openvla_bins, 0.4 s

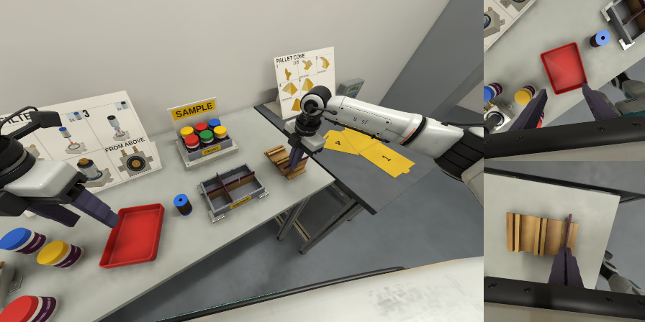R 190 17 608, 0 66 75, 49 65 -58, 2. L -318 125 341, 0 67 75, 100 1 -1, 78. Base. Camera 516, 0 -66 -75

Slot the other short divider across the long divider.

123 102 96 127 121 121 0 87 141 119 128 131 131 155 128 128 128
